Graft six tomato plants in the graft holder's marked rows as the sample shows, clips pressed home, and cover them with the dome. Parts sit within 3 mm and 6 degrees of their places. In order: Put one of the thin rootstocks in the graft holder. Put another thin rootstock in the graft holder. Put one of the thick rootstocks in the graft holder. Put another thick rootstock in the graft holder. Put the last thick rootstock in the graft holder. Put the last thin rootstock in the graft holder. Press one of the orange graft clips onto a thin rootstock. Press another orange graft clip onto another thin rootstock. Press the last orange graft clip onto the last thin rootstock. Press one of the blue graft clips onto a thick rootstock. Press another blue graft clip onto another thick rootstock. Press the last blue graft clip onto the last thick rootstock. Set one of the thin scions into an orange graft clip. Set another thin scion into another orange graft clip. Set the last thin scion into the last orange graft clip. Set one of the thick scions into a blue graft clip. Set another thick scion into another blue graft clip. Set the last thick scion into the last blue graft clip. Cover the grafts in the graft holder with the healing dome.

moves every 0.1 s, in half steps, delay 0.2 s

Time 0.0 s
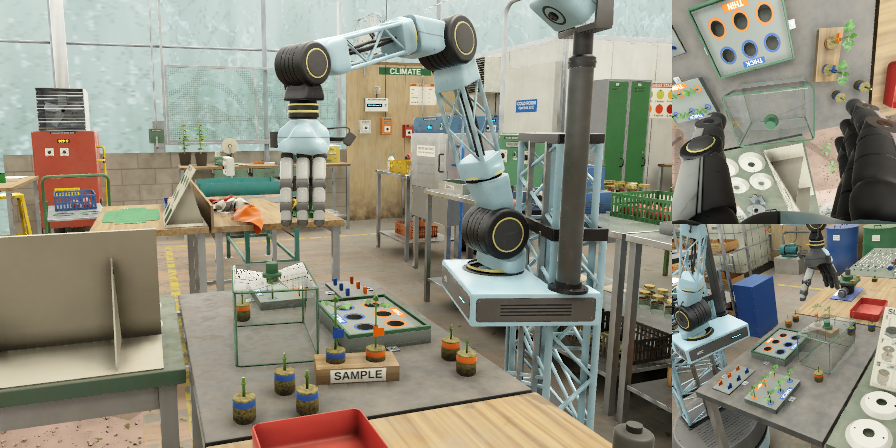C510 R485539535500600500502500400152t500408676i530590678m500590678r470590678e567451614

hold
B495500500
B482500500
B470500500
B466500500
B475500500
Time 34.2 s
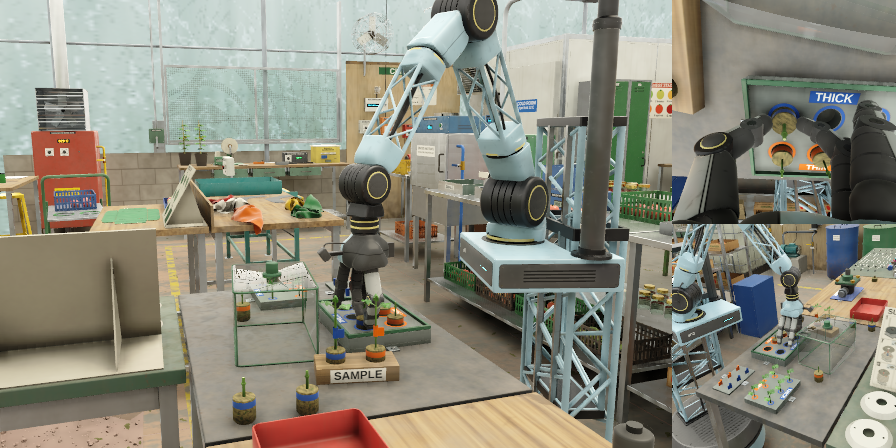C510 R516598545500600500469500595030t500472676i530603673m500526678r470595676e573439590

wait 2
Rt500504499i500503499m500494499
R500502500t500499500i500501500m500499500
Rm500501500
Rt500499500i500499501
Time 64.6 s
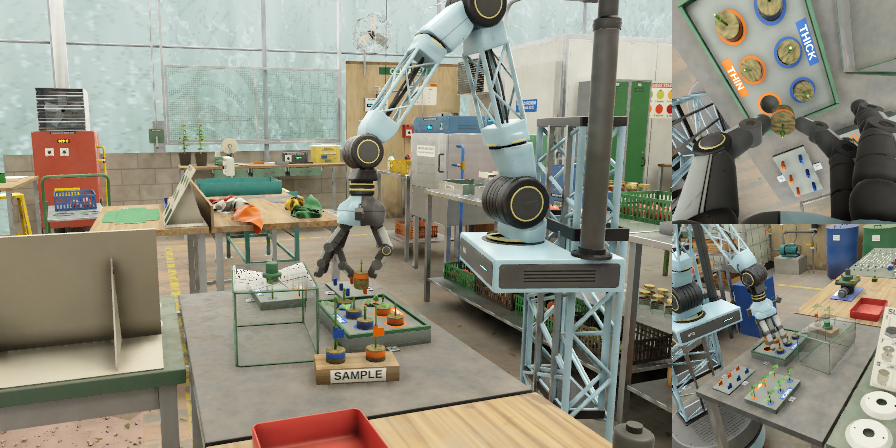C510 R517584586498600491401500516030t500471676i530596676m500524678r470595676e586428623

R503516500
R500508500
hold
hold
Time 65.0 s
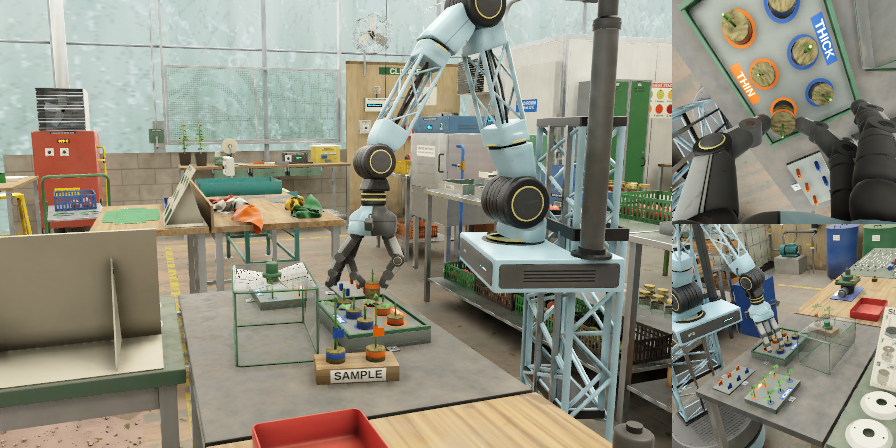C510 R521589585498600491402500521030t500471676i530596676m500524678r470595676e585428621

hold
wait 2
R497504500503500500500
R497512500504500498500
R497520500504500498500
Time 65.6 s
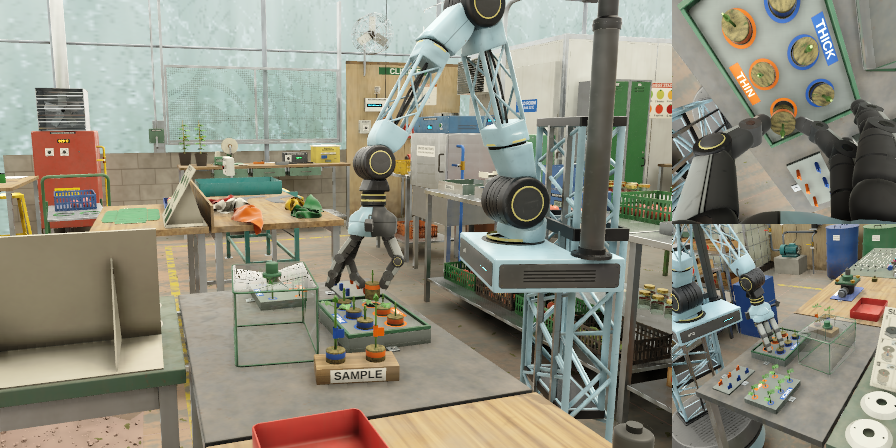C510 R521590585498600491402500520030t500471676i530596676m500524678r470595676e585428621

R500526500
R500528500
R500528500
R500522500
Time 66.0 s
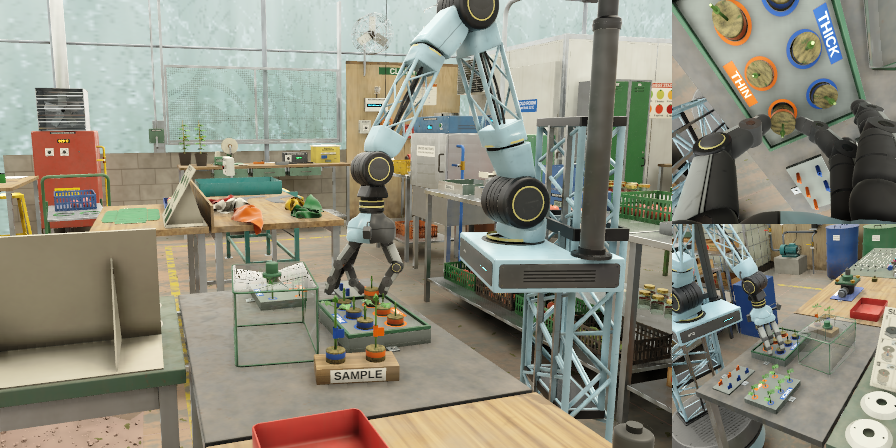C510 R521594585499600493402501521030t500471676i530596676m500524678r470595676e580430620

R502514501
R502508501
hold
R500502500
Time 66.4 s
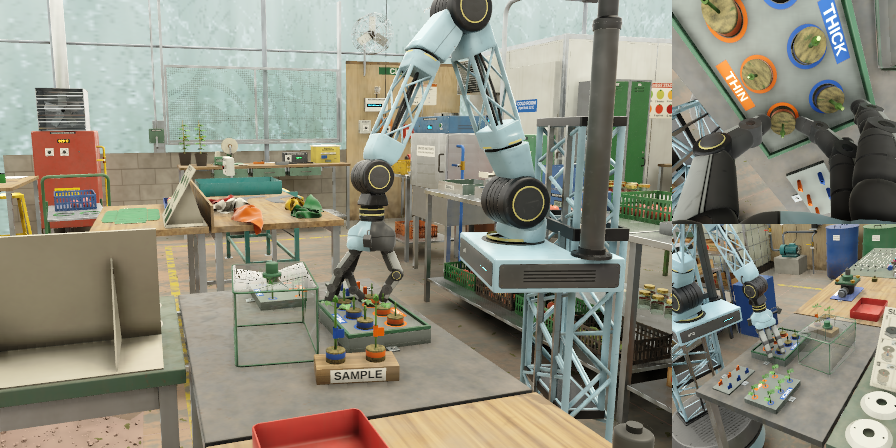C510 R521598585499600493402501521030t500471676i530596676m500524678r470595676e576431618

hold
hold
hold
R499500502t500504499m500494498
Rt500499500m500499500
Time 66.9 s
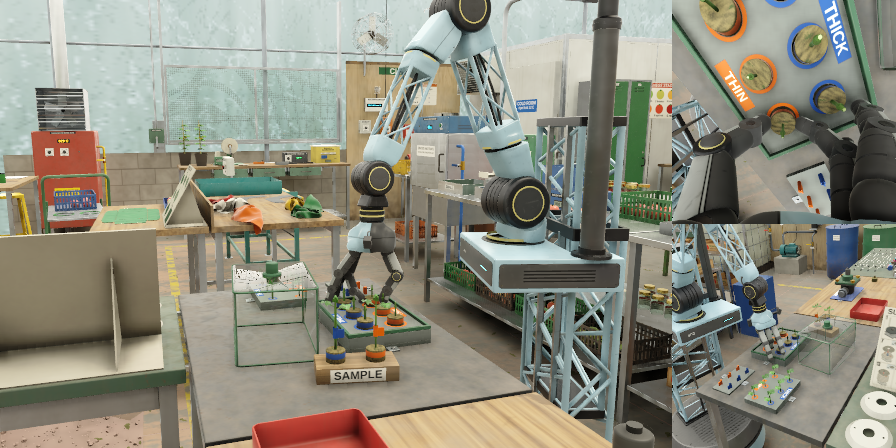C510 R521599585499600493402501521030t500471676i530596676m500524678r470595676e575431618

R500502500m500501500
hold
R500500500t500499500m500501500
Rm500501500
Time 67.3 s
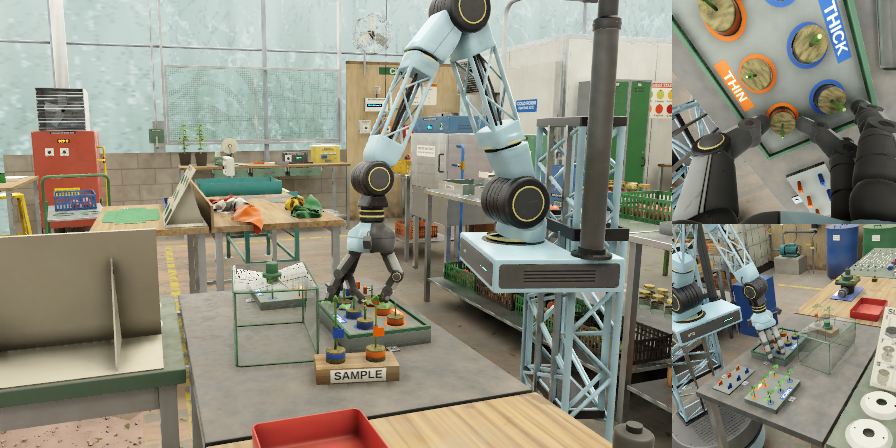C510 R521599585499600493402501521033t500469676i530596676m500526679r470595676e575431618

Rt500495500i500502499m500505500r500502499
R500498500t500494500i500515492m500508500r500515491
R500486500i500521487m500506500r500517490
R499472504500498500500t500498500i500520487r500516490
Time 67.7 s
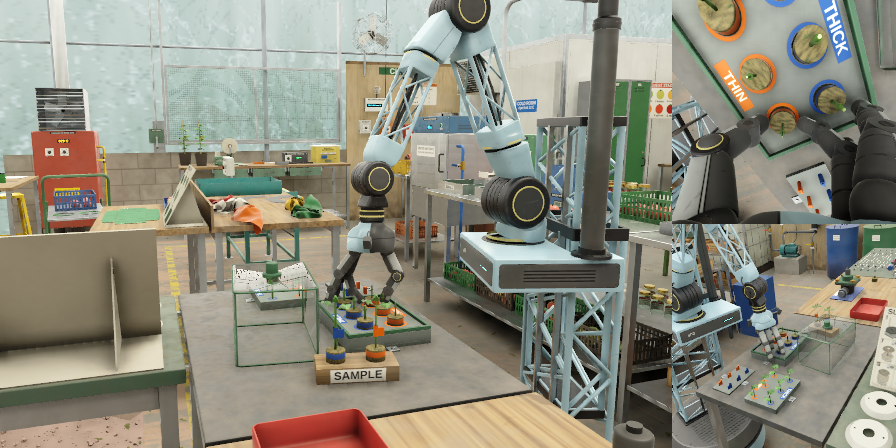C510 R521599585499600493402501521039t500467676i530597676m500529679r470596676e575432618

R497466522502494501500i500514490r500514490
R492468546502488501500t500501500i500509493r500512491
R489476575503480500500r500509493
R484482599504476501500i500503497r500505496
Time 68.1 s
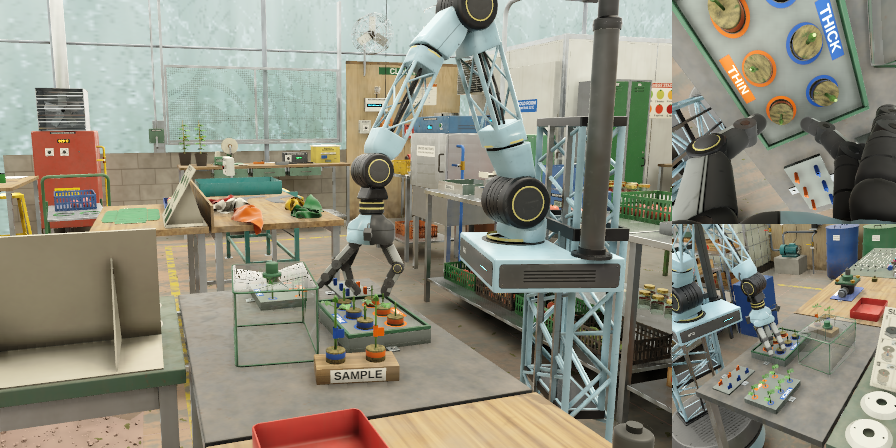C510 R520594588499600494402500518046t500464676i530621660m500533679r470617663e579430620

R482490612503476502500
R481494614503480502500
R483498615503482502500r500501499
R483500615504480501500
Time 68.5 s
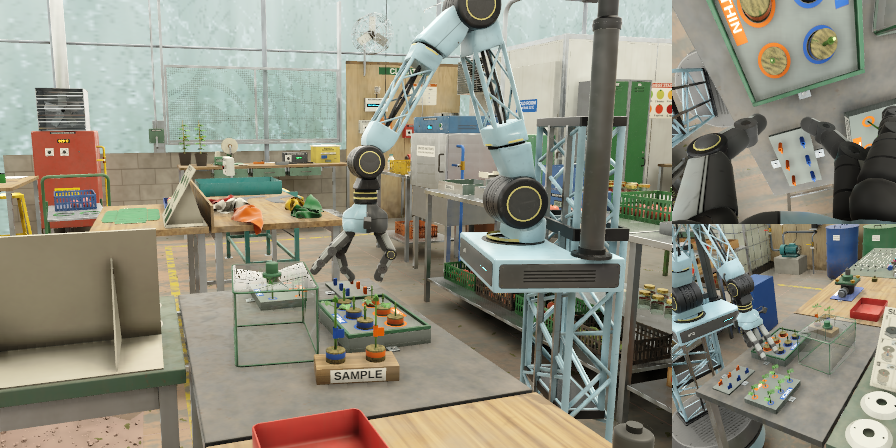C510 R517590607499600495400499502046t500464676i530624657m500533679r470624658e584428627

R483500615504480501500
R481502614503480502500
R482506612503480502500
R484510611505478503500
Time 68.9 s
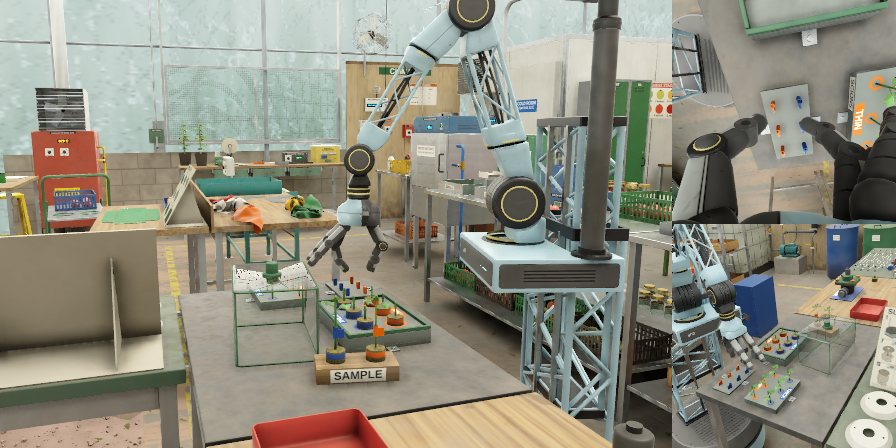C510 R513590631498600496401498488046t500464676i530625657m500533679r470625657e583428633

R487518596505478503500
R489522575503480502500
R492524543503488502500
R495524518
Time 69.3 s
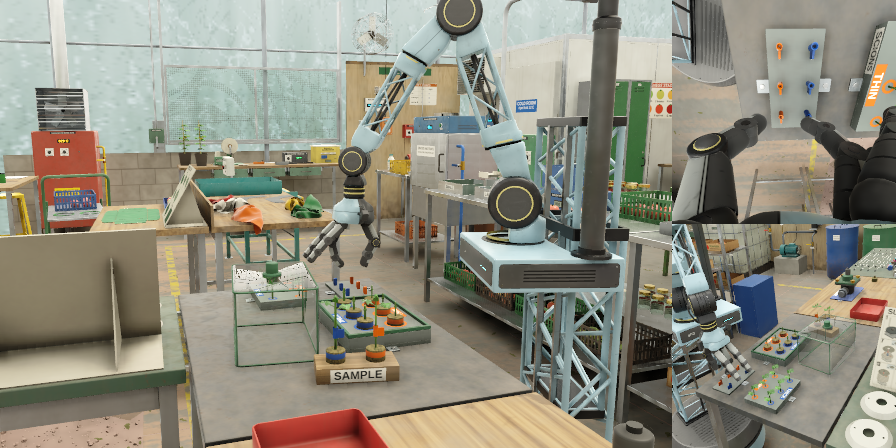C510 R510593652497600497404496473046t500464676i530625657m500533679r470625657e580430641

R500516503
hold
R500500500500500500500
hold
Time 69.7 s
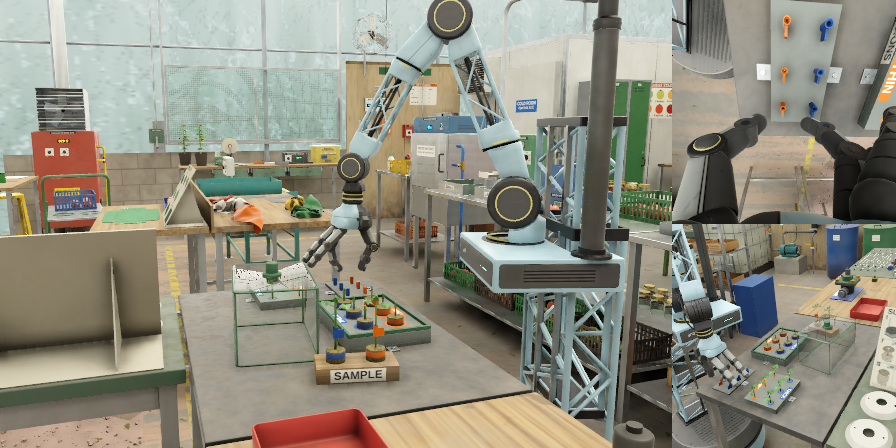C510 R509597656496600498405496469046t500464676i530625657m500533679r470625657e575432644

hold
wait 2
R503504500t500504500m500495500
R503508500t500507500m500492500
R503516500t500510500m500489500
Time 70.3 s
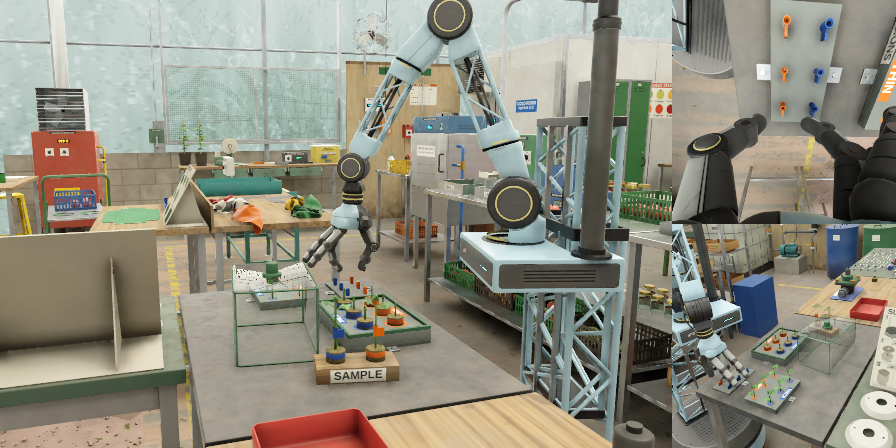C510 R509597656496600498405496469045t500464676i530625657m500533679r470625657e575432644

R500520500t500511500m500494500
R500524500t500505500m500493499
R500524500t500505500
R500520500t500505498i500498501m500491497r500498501
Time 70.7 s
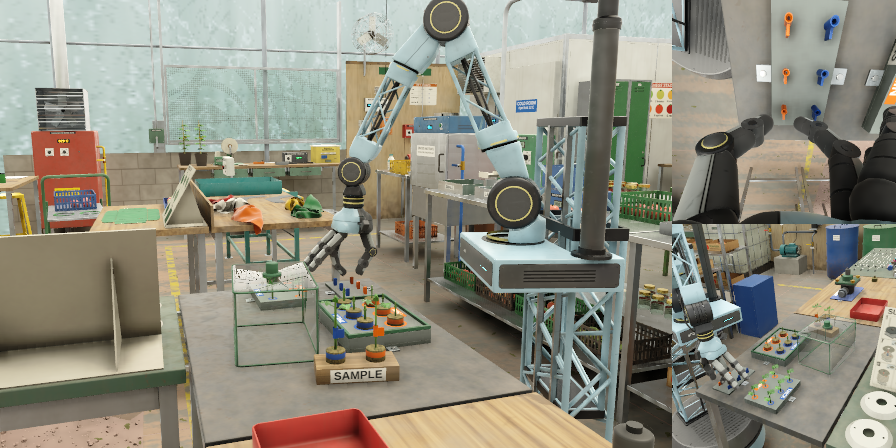C510 R510600656496600498405496469025t500475676i530625657m500523679r470625657e572433645

R500514500t500502500i500501500m500499500r500501500
R500508500t500502499i500501500m500497499r500501500
R500504500t500507498i500497503m500491497r500497503
Rt500501500i500499501m500500501r500499501
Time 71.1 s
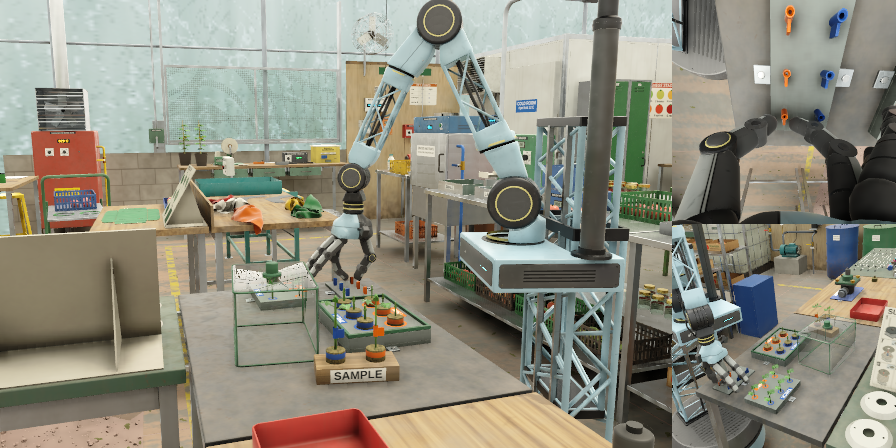C510 R510604656496600498405496469016t500478675i530624657m500518677r470624657e569434646

Rt500499501i500501499m500504502r500501499
R500500500
hold
hold
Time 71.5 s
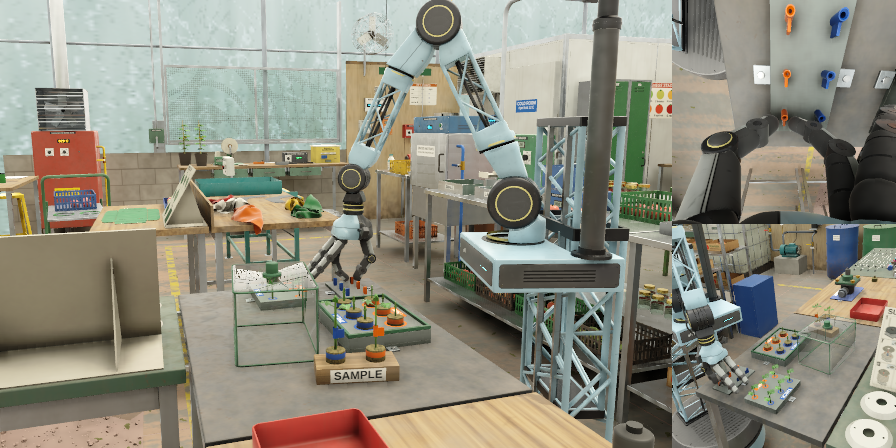C510 R510604656496600498405496469013t500480675i530622660m500517678r470622660e568435646

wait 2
Rt500510499i500495504m500488497r500495504
Ri500494505r500494505
Ri500496503r500496503
Rt500505500i500501499m500495499r500501499
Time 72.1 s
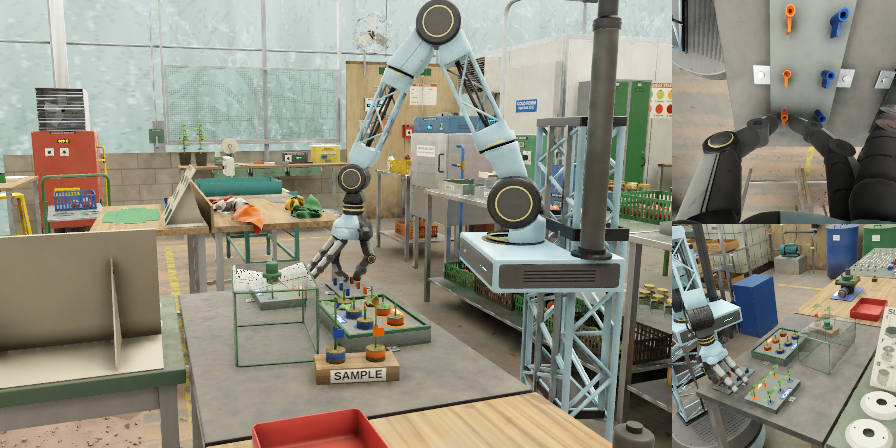C510 R510604656496600498405496469006t500483675i530619662m500513677r470619662e568435646

Rt500507499m500492498
Rt500509498m500488496
Rt500510497m500487495
Rt500511495m500485493
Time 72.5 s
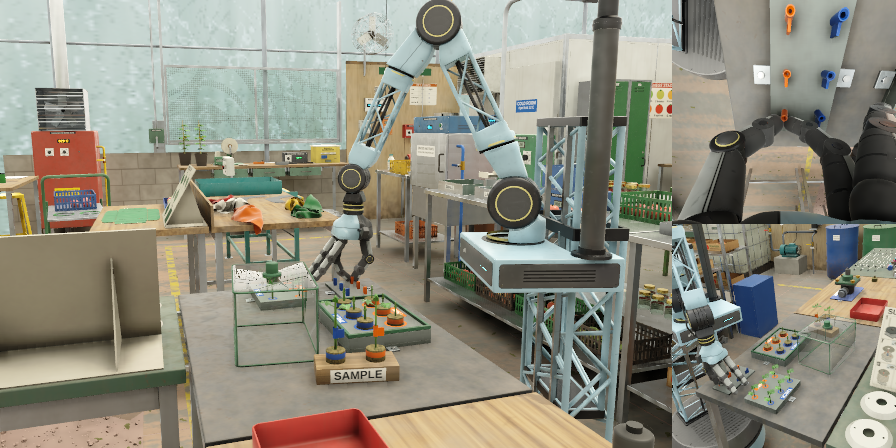C510 R510604656496600498405496469000t500488676i530614666m500510677r470614666e568435646

Rt500512494
Rt500512493
hold
hold
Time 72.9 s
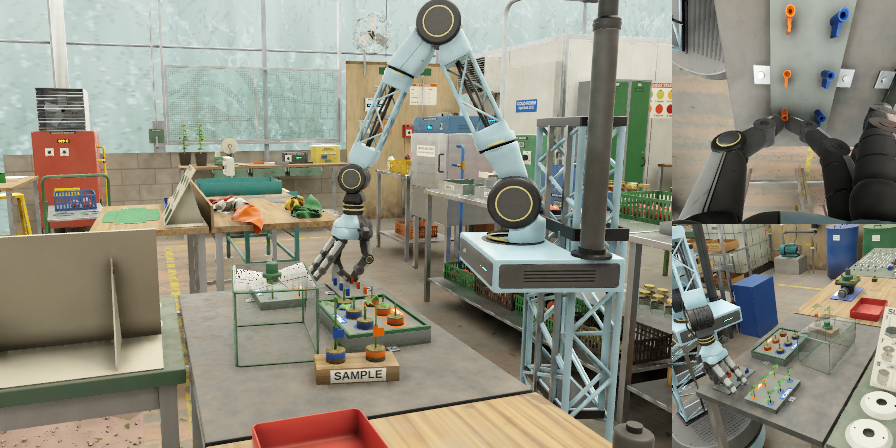C510 R510604656496600498405496469000t500489676i530614666m500510677r470614666e568435646

R500486500
R501470498
R503452482
R506446460499500502500
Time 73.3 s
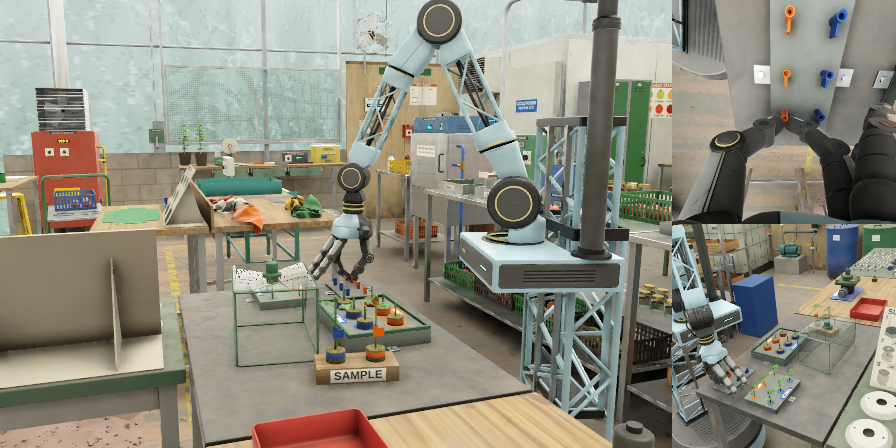C510 R510603656496600498405496469000t500489675i530614666m500510677r470614666e569434646

R511444429
R517448407
R519454393499498502500
R517460392
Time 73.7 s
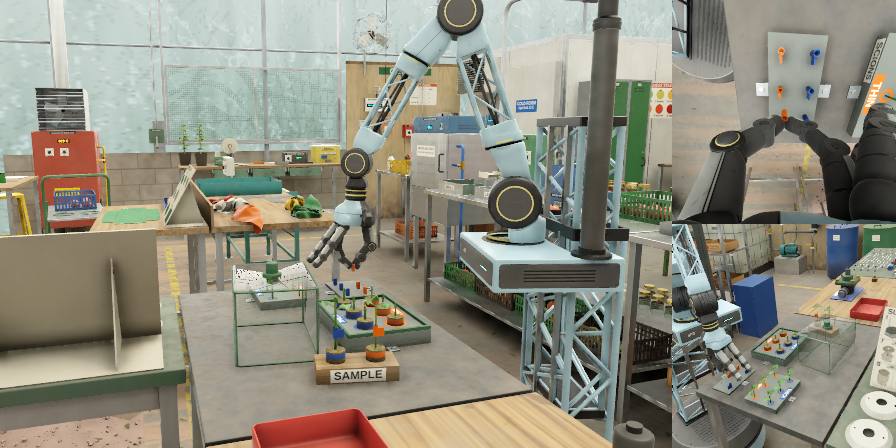C510 R511592646495600498405495469000t500489675i530614666m500510677r470614666e580430640

R518464391499500502500
R516466389499500502500
R518466388
R518468388496500502500
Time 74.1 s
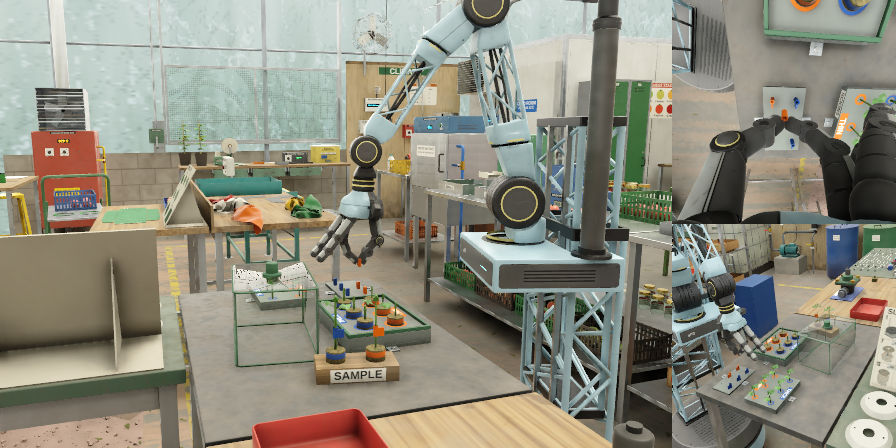C510 R515584623493600498405493469000t500489675i530614666m500510677r470614666e592426632

R518474388
R516482389
R514494403499498502500
R512506423
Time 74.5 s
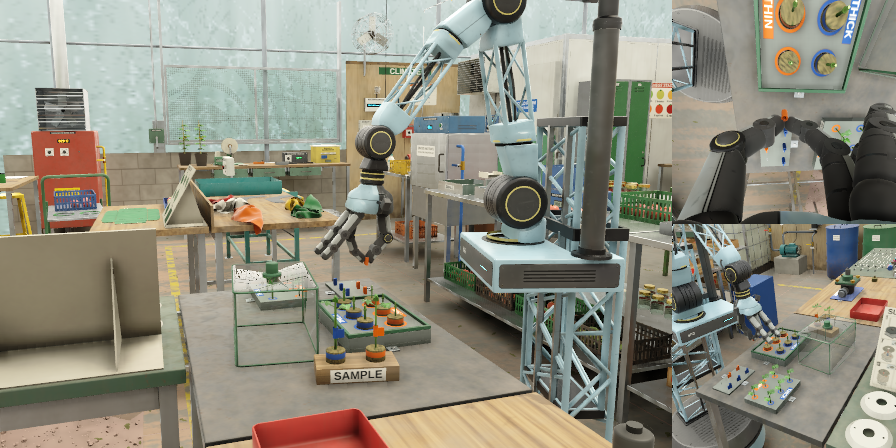C510 R519578601492600498405492469000t500489675i530614666m500510677r470614666e599425628

R507516456496500502500
R501520481
R500516497
R500508500500500500500
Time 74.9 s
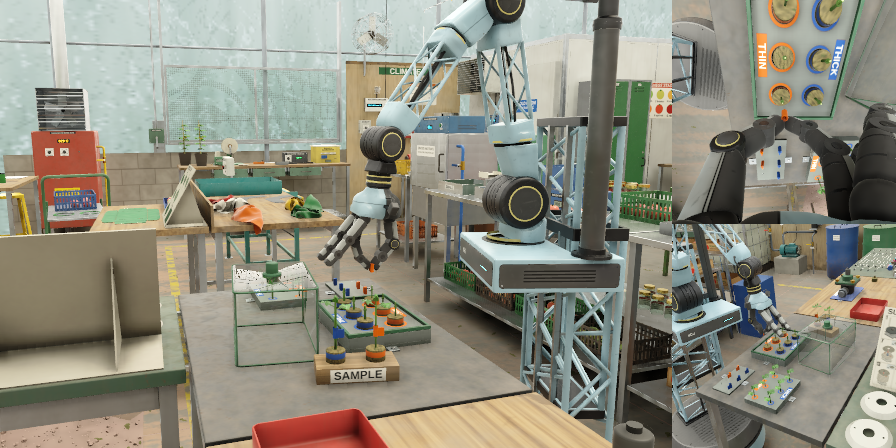C510 R521579587491600497405490469000t500489675i530614666m500510677r470614666e597425625

hold
hold
hold
hold
hold
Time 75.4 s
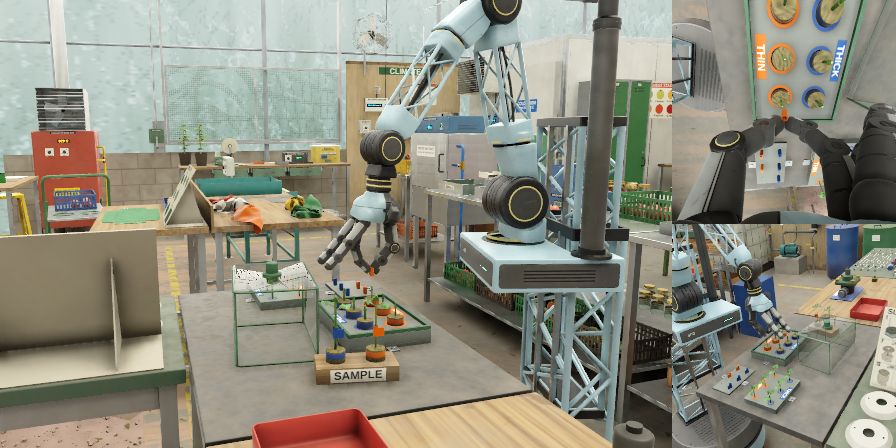C510 R521581587491600497405490469000t500489675i530614666m500510677r470614666e595426625

R499510502502500494500
R499520502504500488500
R496526499504500488500
R498522499
R502516501
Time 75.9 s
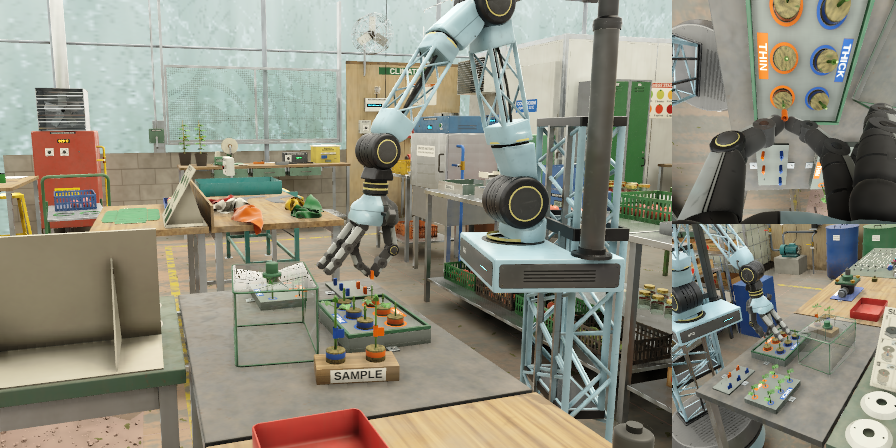C510 R521583587496600498405496469000t500489675i530614666m500510677r470614666e591426624

R502512501
R500510500
R500510500
R500512500
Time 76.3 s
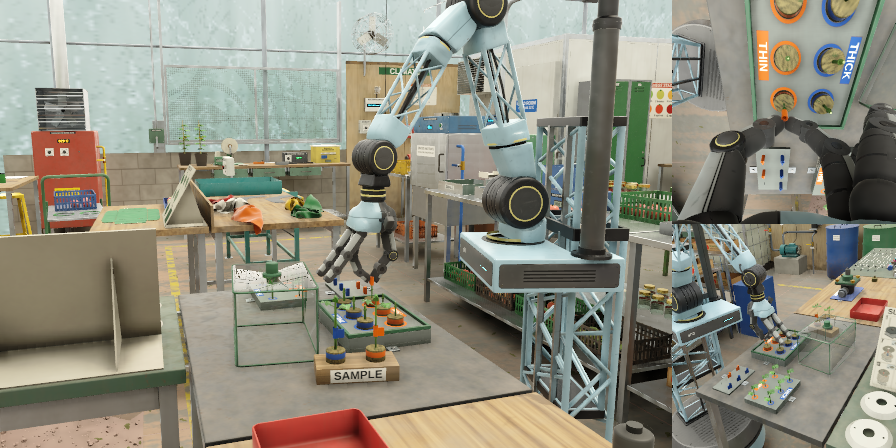C510 R521587587497600499405497469000t500489675i530614666m500510677r470614666e586428623

R500512500
R500510500e489502505
hold
R500498503
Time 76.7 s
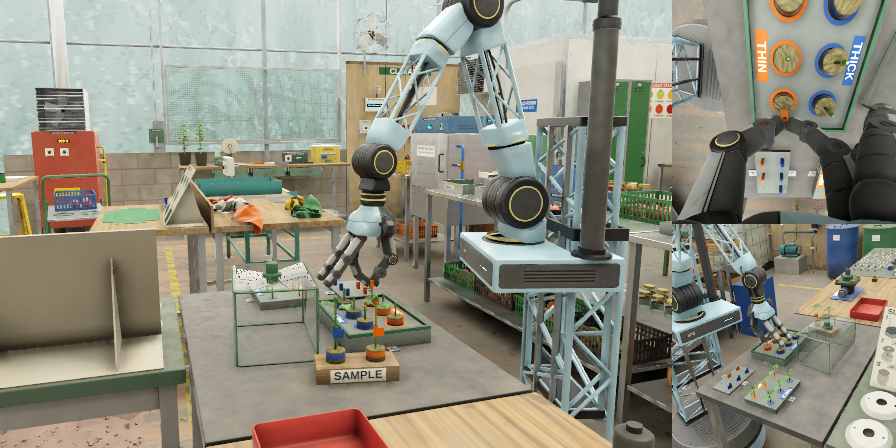C510 R521589587497600499405497469000t500489675i530614666m500510677r470614666e584428623

R502492501
R500490500
R500492500
R500494500
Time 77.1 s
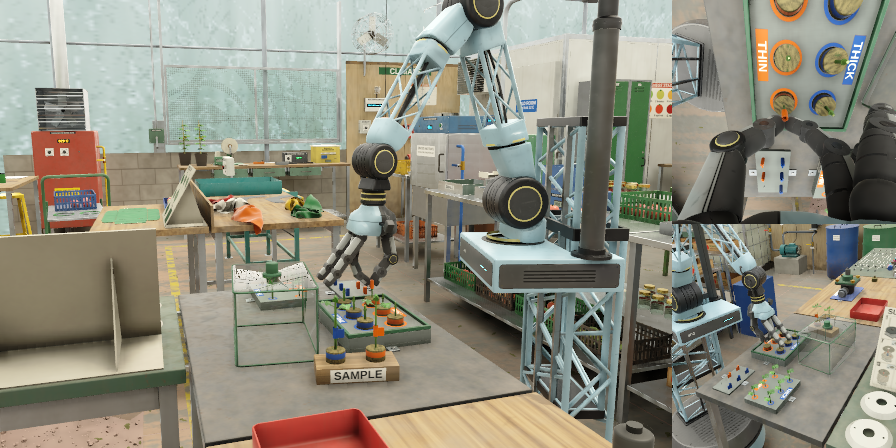C510 R521588587497600499405497469000t500489675i530614666m500510677r470614666e584428624

R500496500
hold
hold
hold
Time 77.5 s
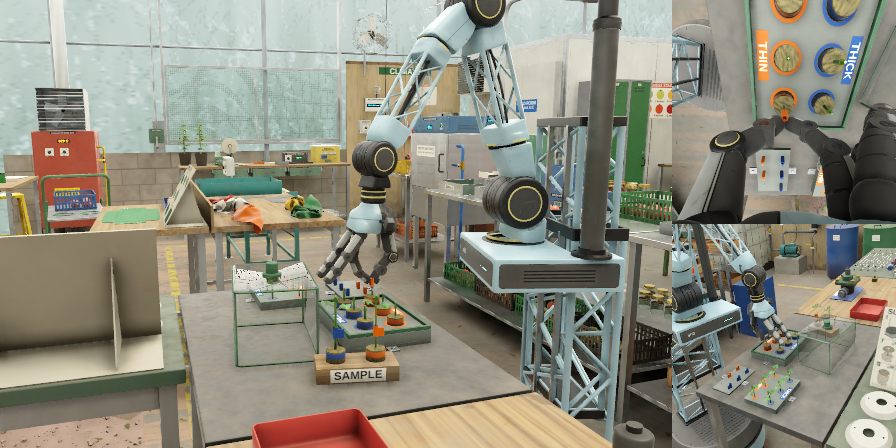C510 R521587587497600499405497469000t500489675i530614666m500510677r470614666e585428624

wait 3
R501502498494500498500
R501504498490500498500
R500508500
R499510502
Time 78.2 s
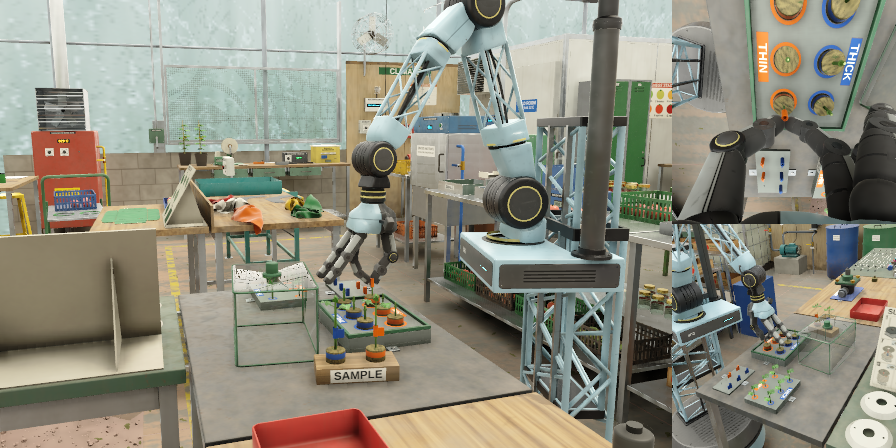C510 R521587587498600496405497469000t500489675i530614666m500510677r470614666e585428624

hold
hold
R502500501
hold
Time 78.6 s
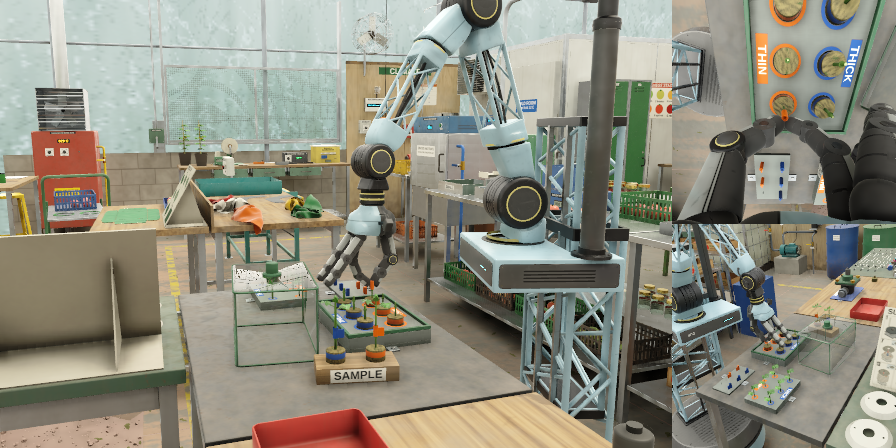C510 R521589587498600494405497469000t500489675i530614666m500510677r470614666e583428625

Rt500490500m500508500
Rt500488499m500507499
Rt500489498m500507499
Rt500492500m500507501
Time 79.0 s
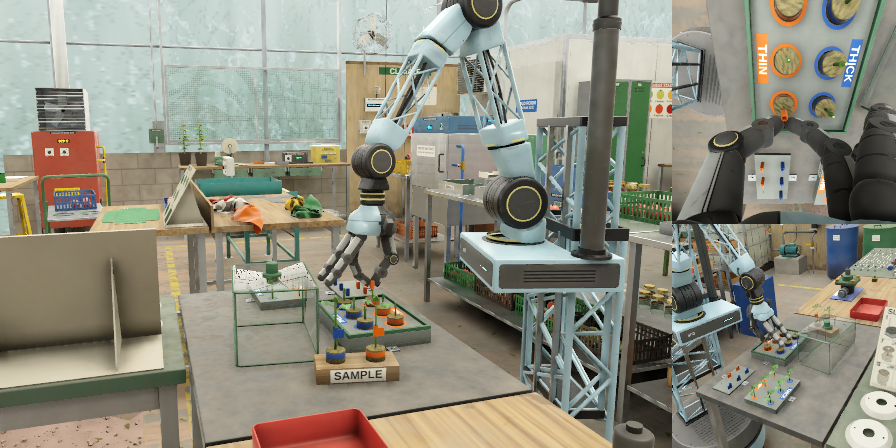C510 R521589587498600494405497469003t500486675i530614666m500512676r470614666e584428625

Rt500498502m500503502
Rt500501502
Rm500499501
hold
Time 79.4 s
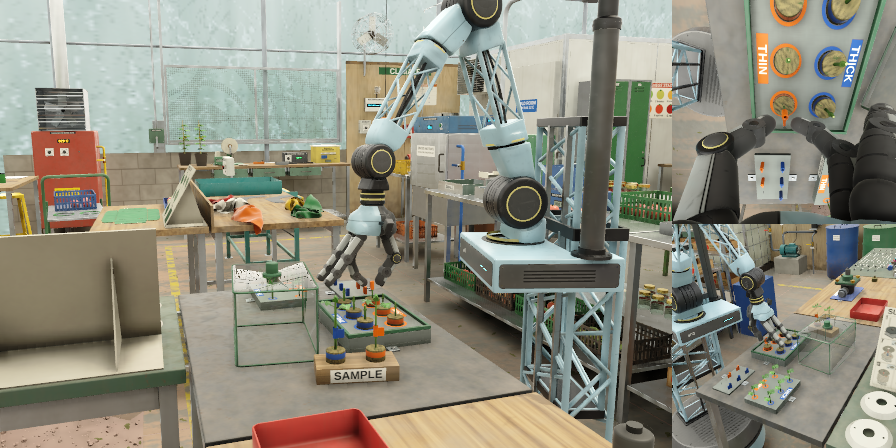C510 R521589587498600494405497469019t500477675i530614666m500520677r470614666e584428625

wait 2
R500486500
R499472502
R499464512
R497468529
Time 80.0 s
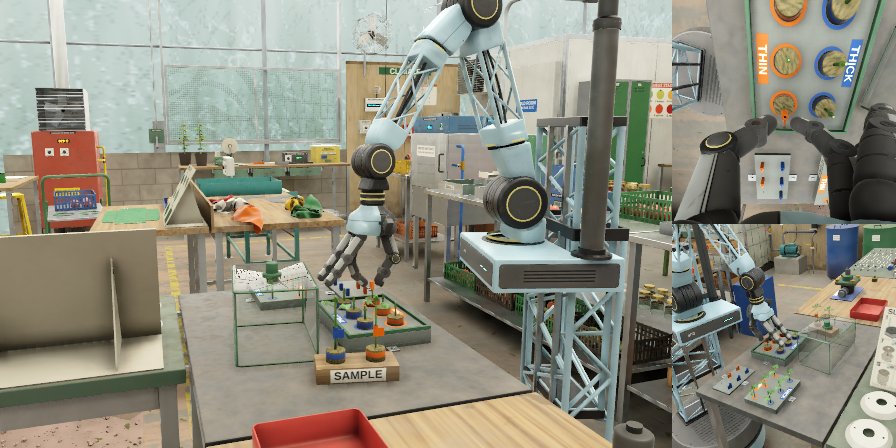C510 R521588587498600494405497469016t500479675i530614666m500519678r470614666e584428625

R492480560
R491494586502500501500
R488508604
R487516608504500501500
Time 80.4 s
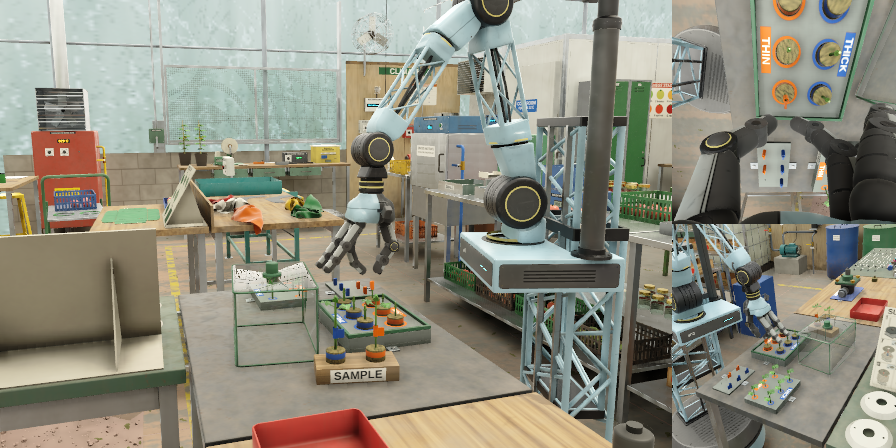C510 R520582593498600494405496469016t500479675i530615666m500519678r470615666e591426627

R487522608
R489526607504500501500
R489528607503500502500
R488532604503500502500
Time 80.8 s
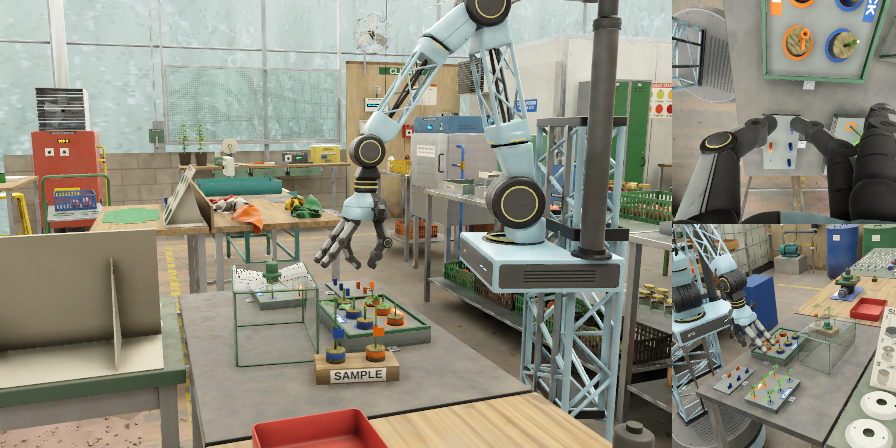C510 R517585614498600495405496469016t500479675i530615666m500519678r470615666e591426631

R489540595503500502500
R490548584504500501500
R494554554504500501500
R496556527
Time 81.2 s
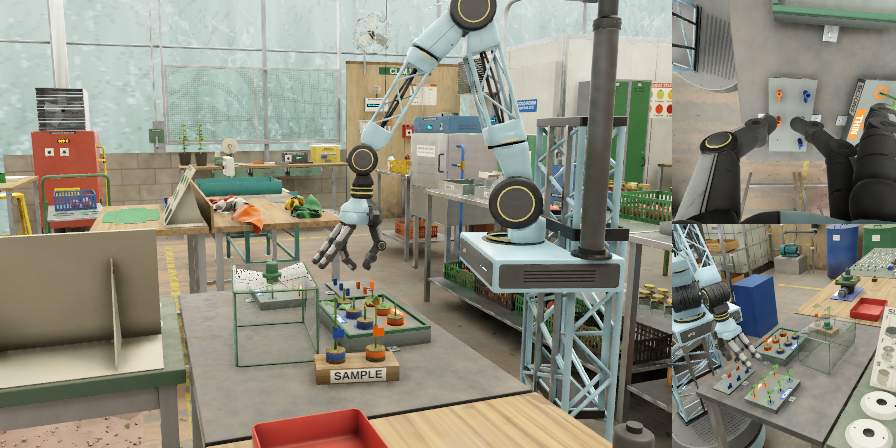C510 R515591635496600496405496469016t500479675i530615666m500519678r470615666e584428637

R500546507
R500532500
R500516500
R501508498
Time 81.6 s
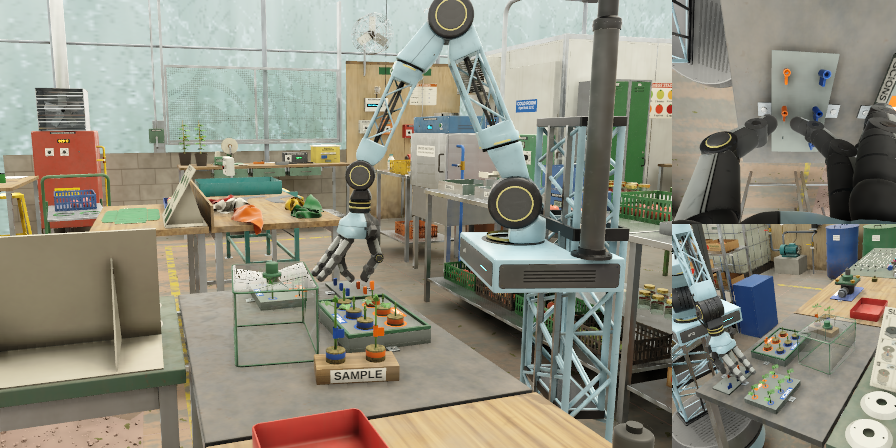C510 R514602643497600498405496469016t500479675i530615666m500519678r470615666e573432642

hold
hold
hold
hold
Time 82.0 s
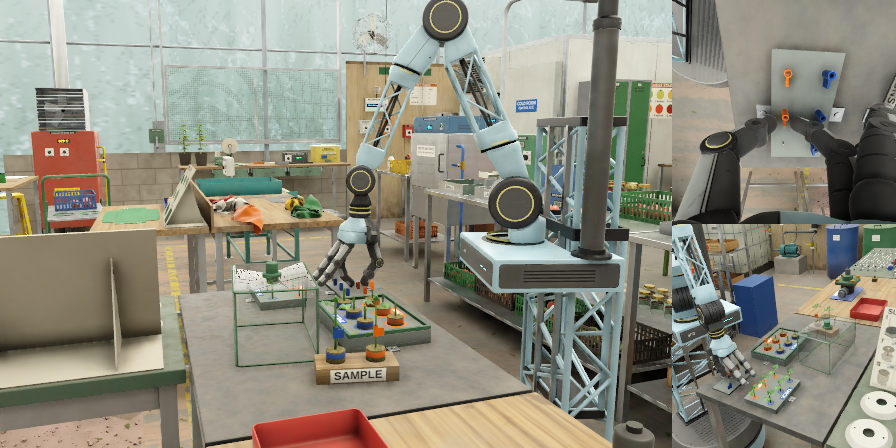C510 R514604643496600498405496469016t500479675i530615666m500519678r470615666e570433642

hold
Rt500511500m500489498
hold
Rt500509499m500490497
hold
Rt500506498m500491497
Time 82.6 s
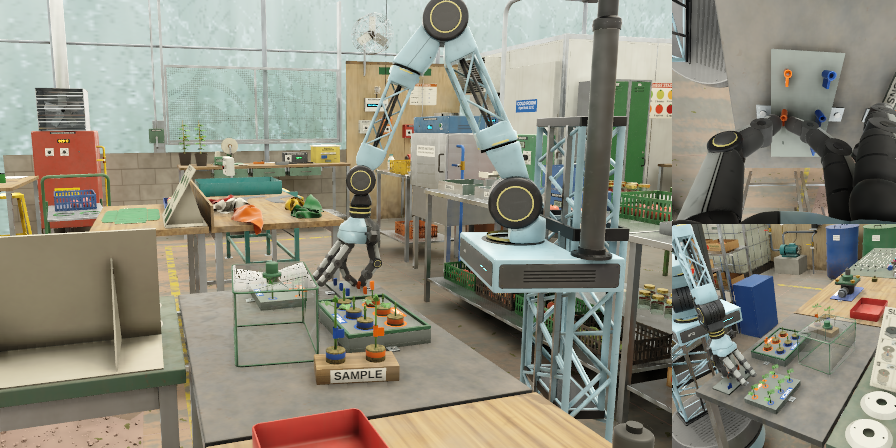C510 R514604643496600498405496469001t500486676i530615666m500510677r470615666e570433642

Rt500508497m500488496
Rt500510496
Rt500512495m500486494
Rt500513494m500485493
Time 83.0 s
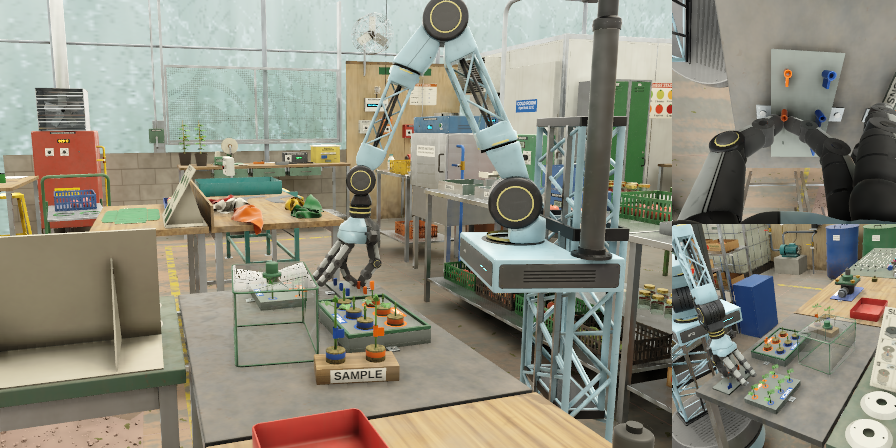C510 R514604643496600498405496469000t500487676i530615666m500509677r470615666e570433642

Rt500514494
hold
hold
R500488500
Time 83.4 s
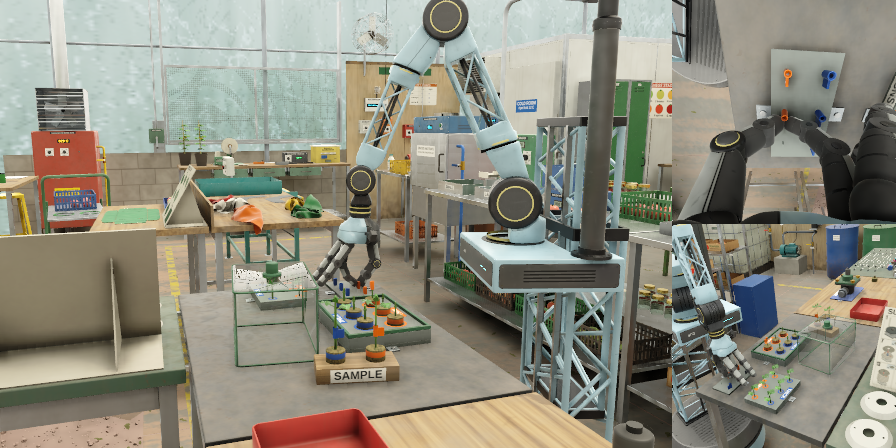C510 R514604643496600498405496469000t500489675i530615666m500510677r470615666e570433642

R500472497
R502456487
R506450470
R509450442499500502500
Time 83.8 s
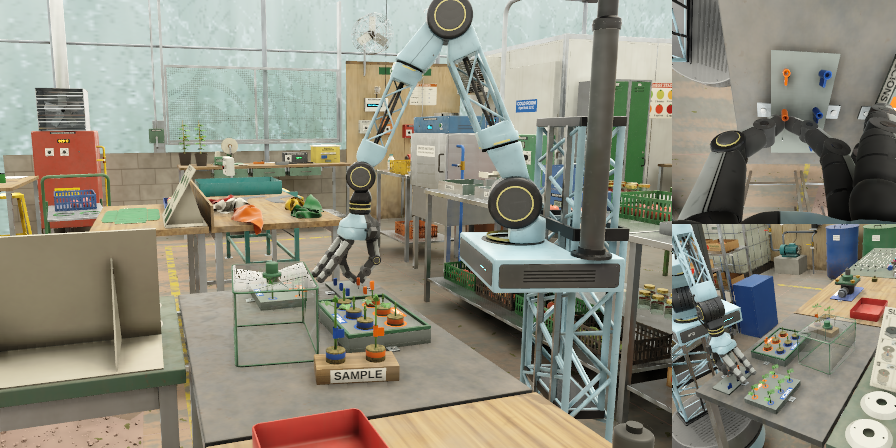C510 R514601642496600498405496469000t500489675i530615666m500510677r470615666e573432641

R513452419
R517456402499500502500
R518462398499500502500
R518466398499500502500
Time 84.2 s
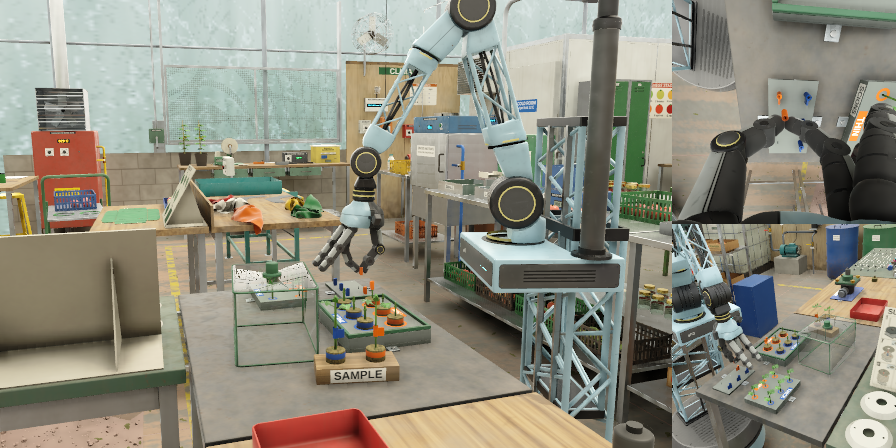C510 R516591630495600498405495469000t500489675i530615666m500510677r470615666e585428635

R518468398499500502500
R516468397
R516470397497500500500
R517472395497500500500
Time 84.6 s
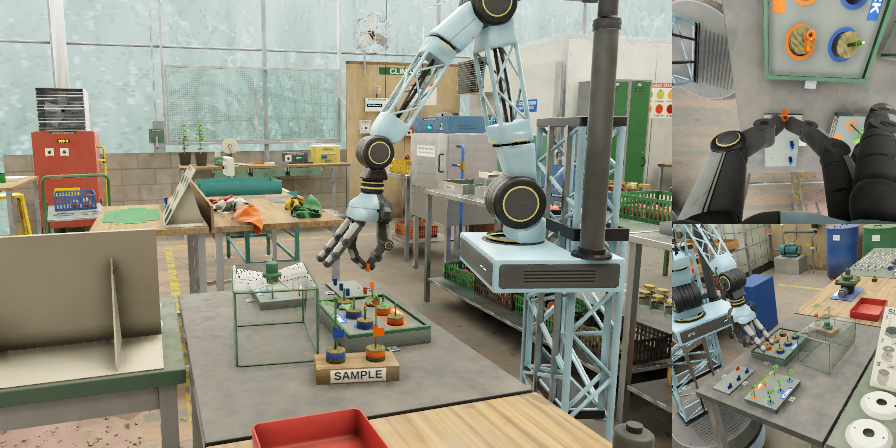C510 R520584609493600499405493469000t500489675i530615666m500510677r470615666e595425629

R517476395
R517480395498498503500
R517488399
R515498415
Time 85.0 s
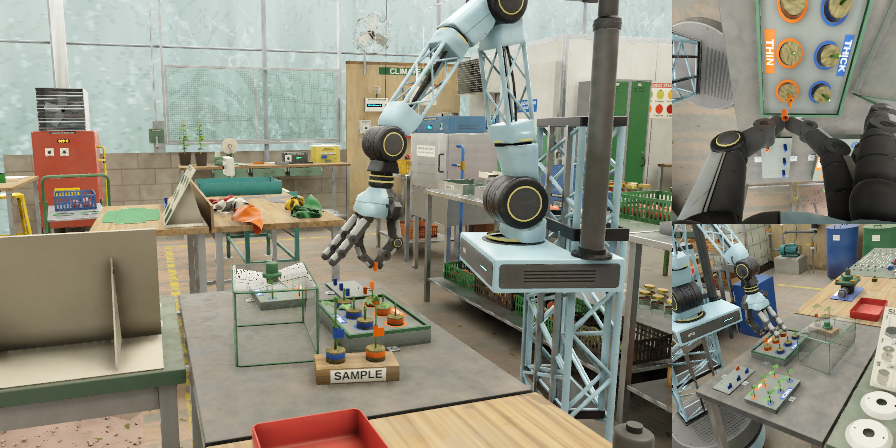C510 R524578587492600498405492469000t500489675i530615665m500510677r470615665e599425626

R512510435497500500500
R505518465
R503518485
R500514497
